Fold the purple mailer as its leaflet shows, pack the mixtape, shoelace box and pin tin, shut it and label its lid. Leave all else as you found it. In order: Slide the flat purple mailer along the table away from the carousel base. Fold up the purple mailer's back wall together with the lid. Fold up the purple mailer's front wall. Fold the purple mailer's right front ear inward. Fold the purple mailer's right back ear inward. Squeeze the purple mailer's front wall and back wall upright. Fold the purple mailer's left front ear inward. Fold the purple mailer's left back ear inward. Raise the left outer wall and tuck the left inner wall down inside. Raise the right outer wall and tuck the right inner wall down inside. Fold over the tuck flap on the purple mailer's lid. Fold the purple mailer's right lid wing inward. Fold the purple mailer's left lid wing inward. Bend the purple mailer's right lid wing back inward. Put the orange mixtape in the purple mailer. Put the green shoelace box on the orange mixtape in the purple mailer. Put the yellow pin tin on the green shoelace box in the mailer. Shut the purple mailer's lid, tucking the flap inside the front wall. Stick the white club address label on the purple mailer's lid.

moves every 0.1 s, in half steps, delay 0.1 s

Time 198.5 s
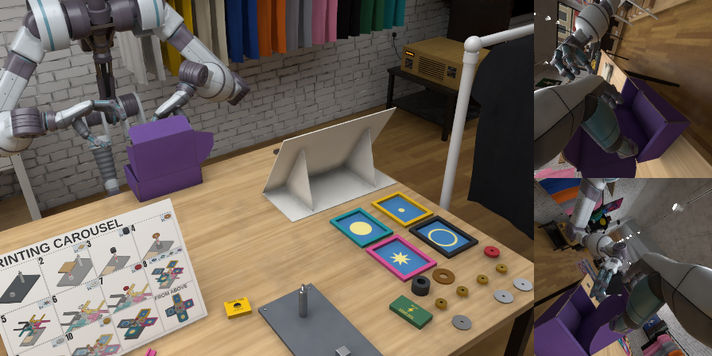C531 R368671614578562496550441563086t521506653i530612655m506612654e232697655 L413692634516580442595503531095t522500653i530384655m506385655e457698764

R504514534474498524500i500499500 L577460529504526526500
R518530539474502526500 L581466514501518533500
R529546542476506526500 L584468500498510536500
R540554543478512525500 L580474495495504539500
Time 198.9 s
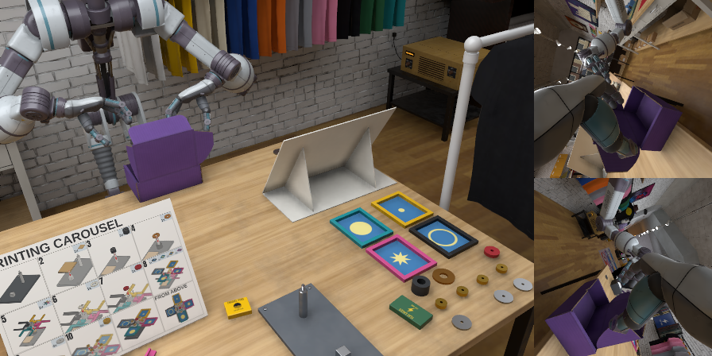C531 R370678622563574479561468572086t521505653i530611655m506611654e227687648 L430682639487580442596525513095t522500653i530385655m506385655e466690770

R548556536480516523500 L574476495492500538500
R558554518482522518500 L566480497492498536500
R565552500487528514500 L560482497490496536500
R569550488491532513500 L554488492490494536500
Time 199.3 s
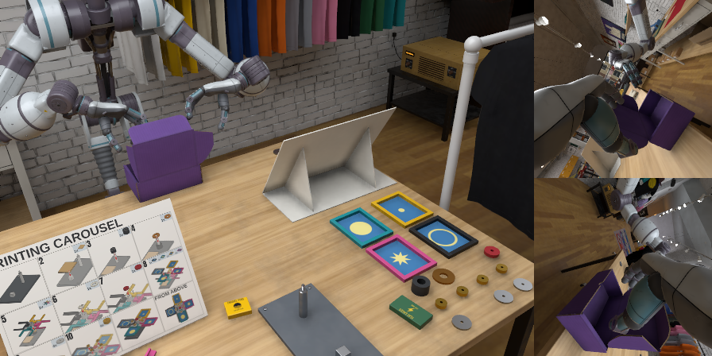C531 R380688626549578462574485566086t521505653i530611655m506611654e233689645 L442677638468572438587548511095t522500653i530385655m506385655e464692770

R570548482493534511500 L545494489489494534500
R565554479494530508500 L532502480487494535500
R557562475495524506500 L519510473487492535500
R547576469497514503500 L511514467489492534500
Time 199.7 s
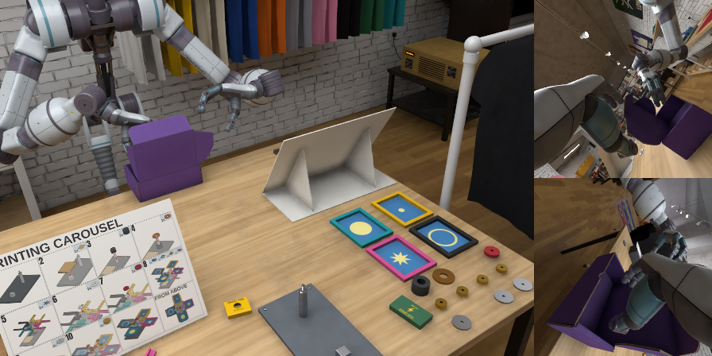C531 R394701620532579448588495547086t521505653i530611655m506611654e254702647 L450675634452553430568573509095t522500653i530385655m506385655e455701766

R536584466e528528525 L509516466489492534500
R526584469 L506516465489492534500
R519578473 L507518467487490535500
R513562481 L505514469487490535500
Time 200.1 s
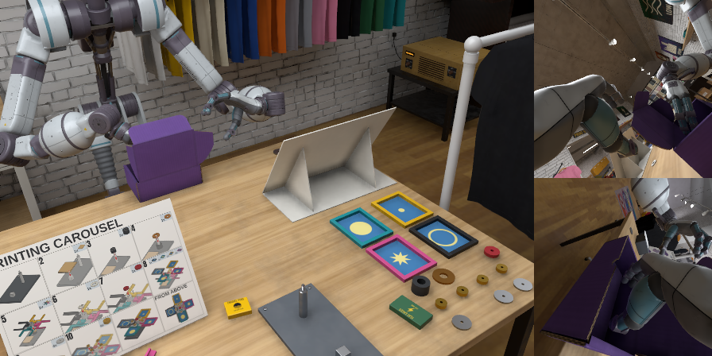C531 R401717613530579447589496545086t521505653i530611655m506611654e258706651 L452677626445534424546589506095t522500653i530385655m506385655e443709758

R506550492500500500500 L504516472489490533500
R501538498 L503510480493494519500
R500532500
R499530498t502500500
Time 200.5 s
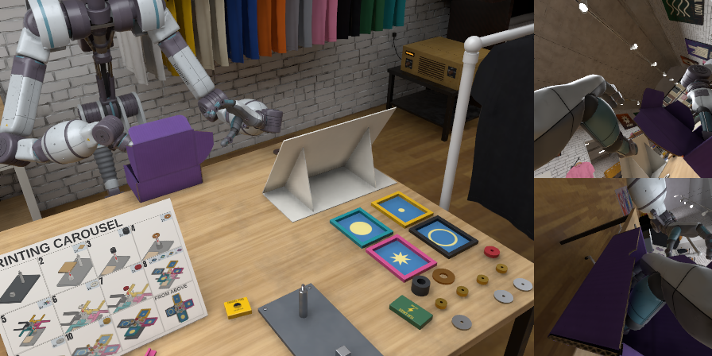C531 R402723612531578446589495544086t518505653i527611654m506611654e258707653 L452678622444521420532595502095t522500653i530385655m506385655e436713754

hold
R500528494t505500500
Rt507501500
hold
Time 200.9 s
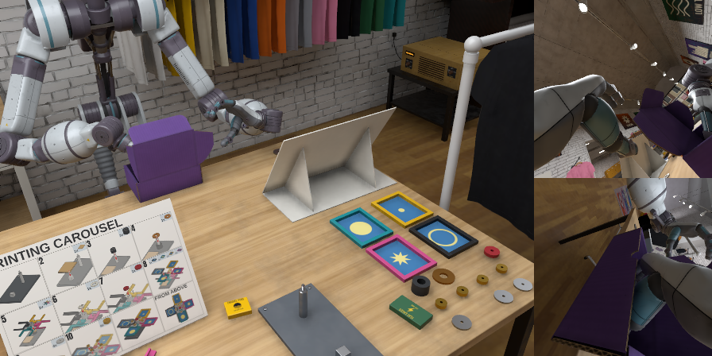C531 R401723612532578446589494544086t517505652i526611654m506611654e257707654 L452678623444521420532595502095t522500653i530385655m506385655e436713754

Rt508501501i505500500
Rt509501501 L503498497
Rt510501501i506500500 L505498496
Rt511501501i506500501
Rt511501501i506500501 L503500495
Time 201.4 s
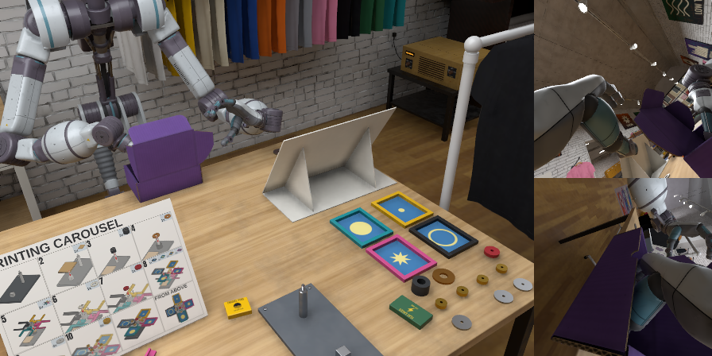C531 R402723612531578446590495544086t518505653i527611654m506611654e257707654 L453678623444521420532595502095t522500653i530385655m506385655e436713754

R501528496t511501501i507499501
Rt512501501i507499501
Ri508499501 L491500492t500502500i500498500m500497500
Rt512501501 L466498483t500504500i500496500m500496500e486508502
Rt512501501 L447498484t500502500i500498500m500498500e478514509
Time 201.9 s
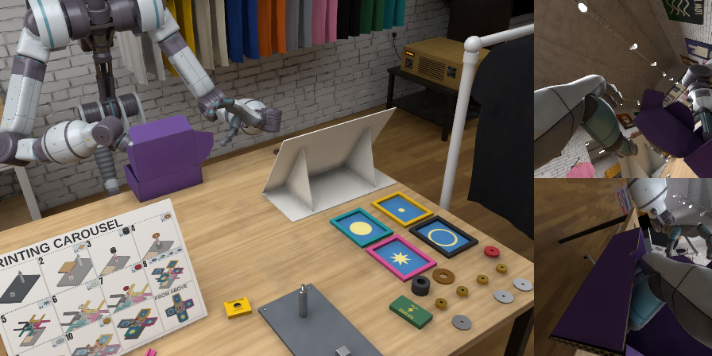C531 R402723612532578446590494544086t520505653i529611655m506611654e257707653 L449677621444521420532595503099t522502653i530383655m506382655e435714754

L446496501t500504500i500496500m500496500e475518520
Rt512501501 L456498521t500502500i500498500m500498500e475520535
L463500538t500505500i500495500m500495500e476518547
Rt509499500i504499501 L462502542499500502500t501501501i500499500m500498500e475518551
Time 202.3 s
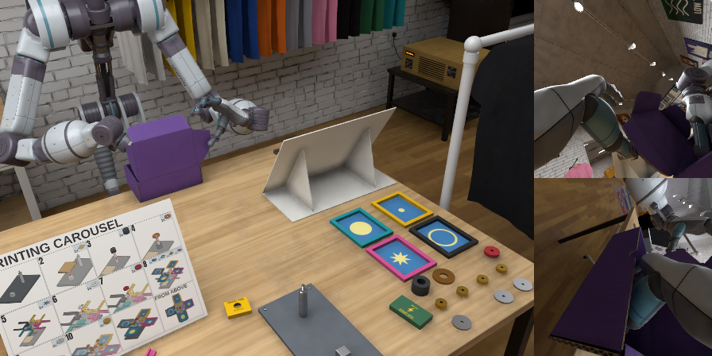C531 R402722612531578445590495544086t520505654i530611655m506611654e258707653 L439677626444522420533595503108t520507653i530378655m506379655e430717761

Rt503503500i501497500m500499500 L457500538t501504500i500496500m500496500
Rt502507500i500495500m500497500 L451500525t502501501i500499500m500498500
Rt502509500 L447494510t503503500i500496500m500495500
Rt504507501 L446490493t504504499i500495499m500494500
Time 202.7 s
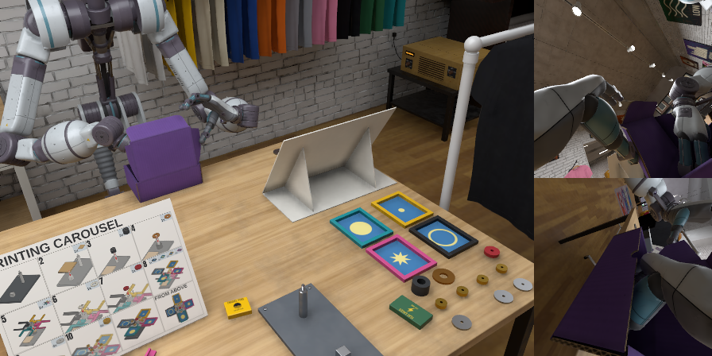C531 R402723612531578446590495544084t517506653i526611654m506609654e257707654 L428676632444520419532595502118t519513652i530375655m506375655e424721768

Rt505505501i503497501 L448488478t505503499
Rt505503501m500501500 L452490464
Rt505502501i503498501 L463492453t504498501e495500468
Rt505501500i504499500 L475494445t504496502
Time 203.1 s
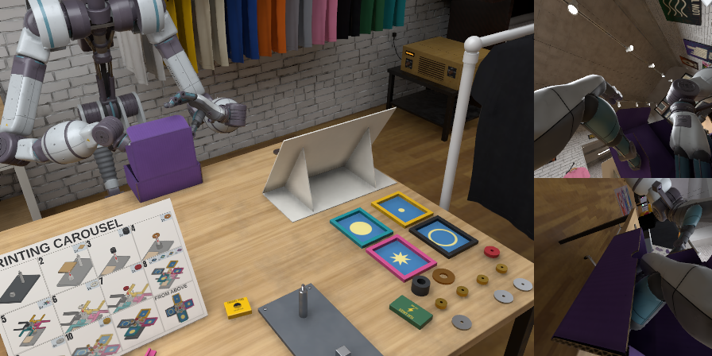C531 R401723612532578446589494544083t517507653i526610654m506609654e257707654 L418673626444521420532595502119t522518650i530372654m505370655e421722764

Rm500501500 L486494439t504496502
Rt505500500 L496498438t503496502
L508504441t501496501
Ri503499501m500501500 L515510445t498496501
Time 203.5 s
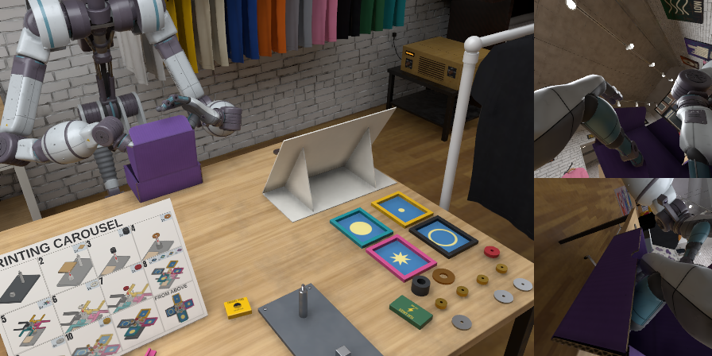C531 R402723612532578446589494544084t517506653i526611654m506610654e257707654 L416672614444521420532595502119t526515652i530372654m505370655e421720754

L521512450t497497501
Rt505500501 L523512458t496498501
Ri504500501 L519512465t496499500
L509506483t495499500
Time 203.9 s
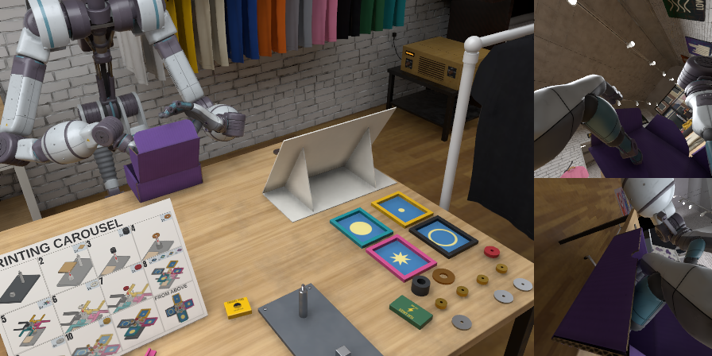C531 R402723612532578446589494544084t517506653i526610654m506610654e257707654 L420673606444521420531595503119t526513652i530372654m505370655e422718746

L497498511t494499500e503502518
L492492542t494500500
Rt505499500 L493490567t494501499
L506492576
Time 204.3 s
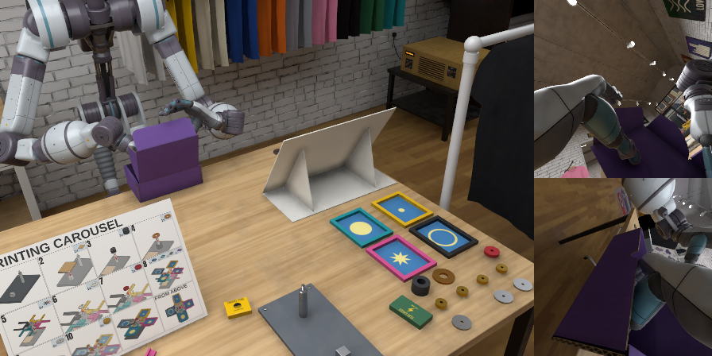C531 R401723612532578446589494544084t517507653i526611654m506610654e257707654 L418672614444521420531595503119t521512652i530372654m505370655e422720754

L527496569
L550500562t499501500
L562504561t502501500e527494548
L556504550t503501500
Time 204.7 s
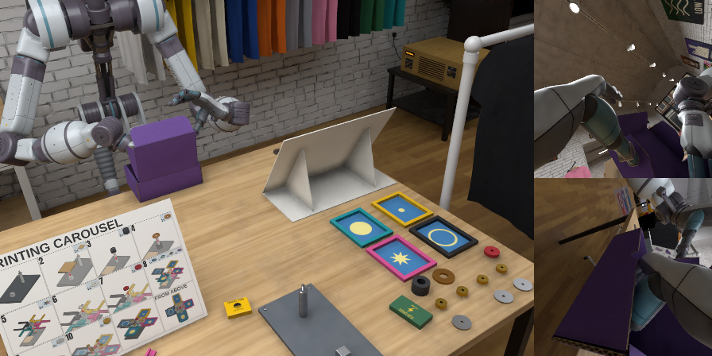C531 R401723612532578446589494545084t517507653i526611655m506610654e257707654 L427671629444520419532595502119t519514652i530372654m506370655e425720765

L533504526
hold
hold
hold
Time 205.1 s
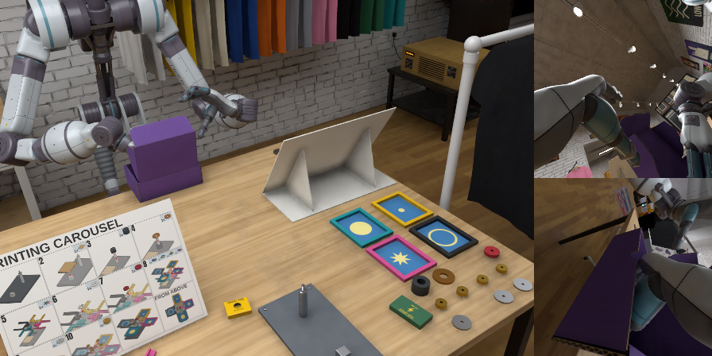C531 R402723612532578446589494545084t517506653i526610655m506610654e257707654 L431671633444520420531595502119t521514652i530372654m506370655e426720768

hold
hold
L503506497
hold
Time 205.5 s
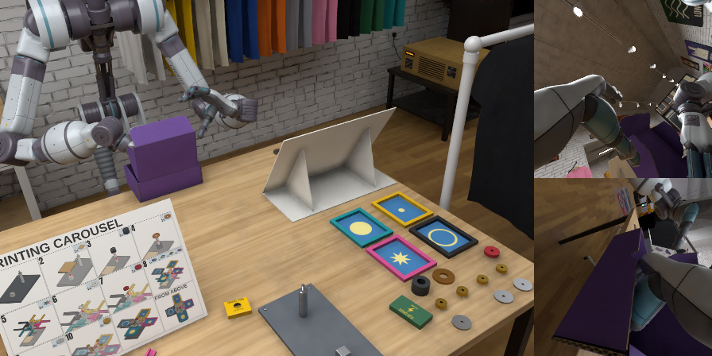C531 R402723612532578446589494545084t517506653i526610655m506610654e257707653 L431671633444520420531595502119t521514652i530372654m506370655e426720768

hold
hold
R503510495 L511496503511502488500t500495502i500503501m500503500
R505494494502498506500 L520488511523504479500t500491502i500507501m500506500
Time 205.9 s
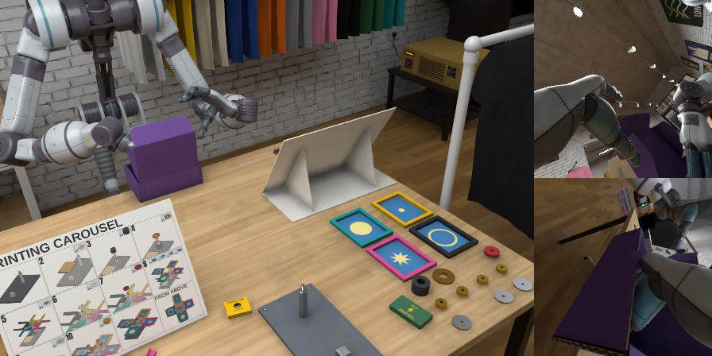C531 R401723612532578446589494545084t517507653i526611655m506610654e257707653 L431671633444521420532595503119t521514652i530372654m506370655e426720768

R513484494497492511500 L525480515528504475500t500489501i500509500m500509500
R521482494492482515500 L522484517530502474500t500489500i500510499m500511500
R526486490492478517500t500499500 L522482518528500475500t500490500i500509499m500511500
R528494483492478517500 L520484519529498477500t500497500i500503500m500510500
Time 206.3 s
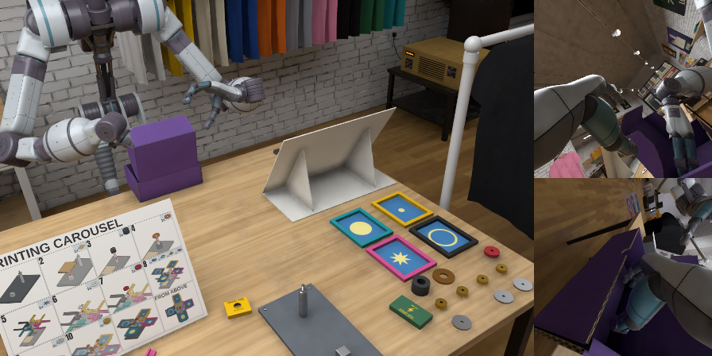C531 R405720611530579446584505554084t521506653i530611655m506610654e263702645 L436668637450550429551583523094t521499653i530386654m506383655e449706775

R529498477495486510500 L520488519529496477500t500496500i500504500m500504500e581428533
R526502469499494504500e535492483 L522490518529494477500t500499500i500502500m500499500
R525504464 L520498519530490483500t500493500i500506500m500499500
R524502462 L518508520531488487500t500499500i500501500m500502500
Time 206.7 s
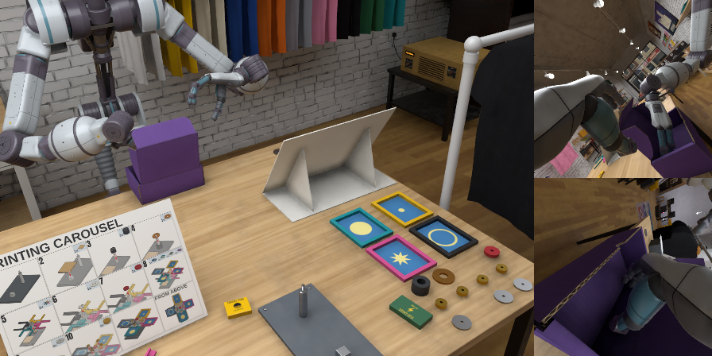C531 R411719604530579447580510559085t521505653i530611655m506610654e271699639 L441667641463572441562566542087t521495653i530390654m506386655e465691782

R522500460 L518516520531486487500t500496500i500503500
R522502462500498500500 L518520520531482487500t500502500i500498500
R524502462 L520520519530480489500
R523502464 L521520521526478490500t500502500
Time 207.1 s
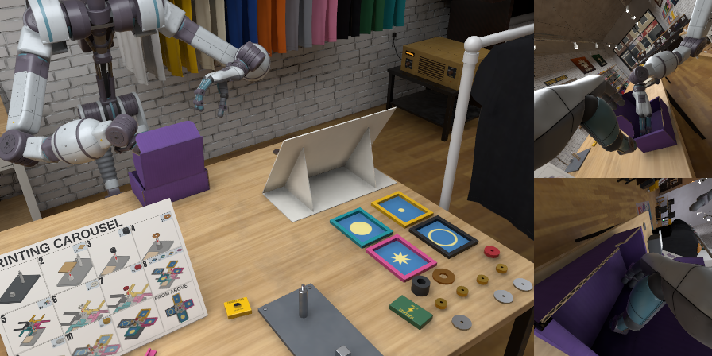C531 R416719596530579447579510560085t521505653i530611655m506610654e277697636 L446671646477587456560548563084t521494654i530390655m506389655e474679788

R515496473 L521522521526476490500
R505484490 L521522521524474491500
R492462515 L521522523523472493500
R479442535 L519526523521470494500
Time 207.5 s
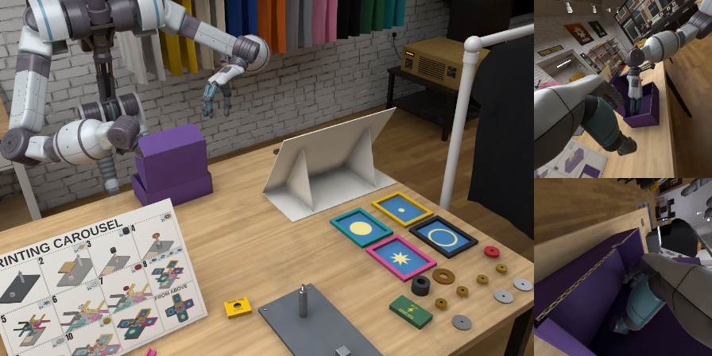C531 R418717593530579447579510560085t521505653i530611655m506610654e279695634 L451676650489594468551533580085t521495653i530389655m506389655e478672792

R468426547 L522524525519468492500
R460422547502498499500 L522526527519468492500
R445428546 L522526527515468494500
R430442537t500498500i500502500m500502500 L524528524513466494500
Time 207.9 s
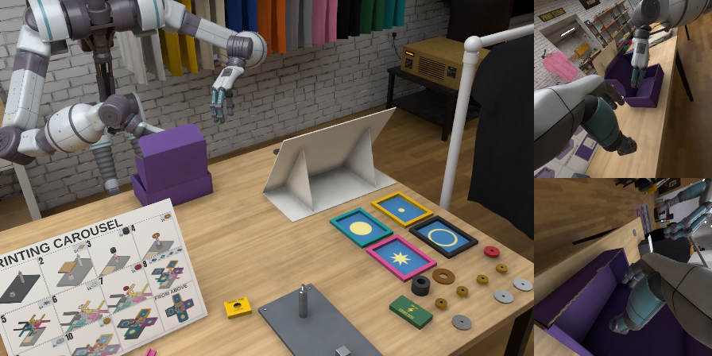C531 R409699603531579447579509561085t521505653i530611655m506610654e271692632 L457682657501598481528518594085t521495653i530389655m506389655e480665799

R422458517502498501500t500497500i500503500m500504500e437484500 L524528526511464495500
R424472489506496505500t500497500m500503500 L524526524509466495500
R433486451509492508500 L515516514505480496500
R444496416514488511500 L506508505
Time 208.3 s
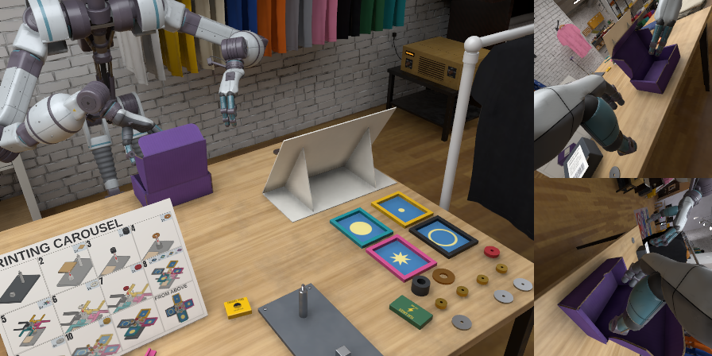C531 R393692602531581450577509564091t521503653i530613655m506614654e259687630 L461687662507599488507511599085t521495653i530389655m506389655e479664803

R449502398516486512500
R450502394514486511500 L501502498500500500500
R449502398514488511500
R450502400514488511500
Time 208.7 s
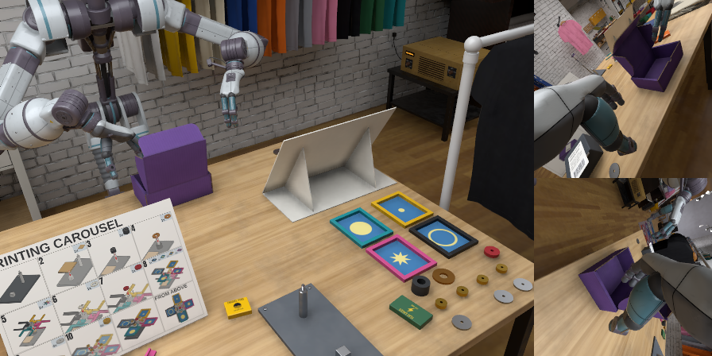C531 R382692581529588463569508572091t521502653i530613655m506614654e257677624 L462687662507599488507511599085t521495653i530389655m506389655e479664803

R452502400512488511500
R451508398512488513500
R451512398512486513500
R453514399512486511500
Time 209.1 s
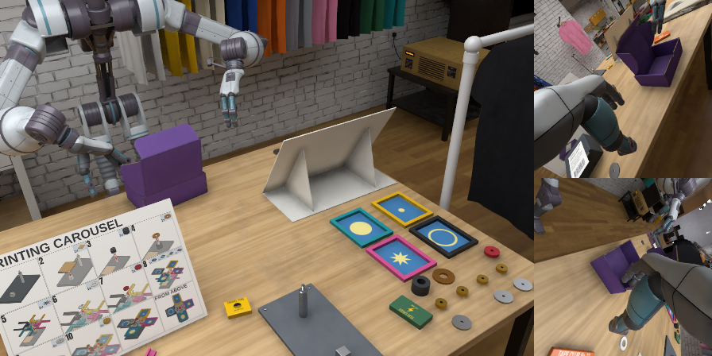C531 R372694560526593475560505580091t521502653i530613655m506614654e263669617 L462687662507599488507511599085t521495653i530389655m506389655e479664803

R454514401512488511500
R454514401512488513500
R458512408510490514500 L500500500
R461512416508490512500
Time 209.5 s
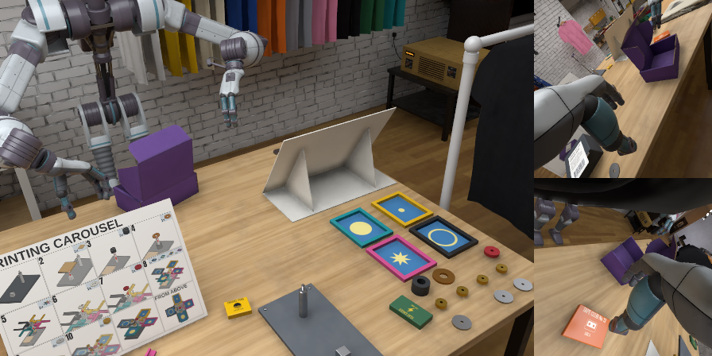C531 R361697539521597487552500586091t521502653i530613655m506614654e277658609 L462687662507599488507511599085t521495653i530389655m506389655e479664803

R472510440505492509500
R487504470
R496502495
hold
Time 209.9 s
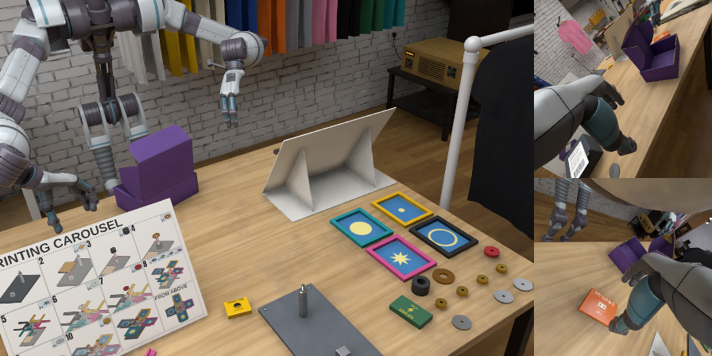C531 R358698531519598490548499588091t521502653i530613655m506614654e286650606 L462687662507599488507511599085t521495653i530389655m506389655e479664803

hold
R502502499501500502500
R502502499
L499500502
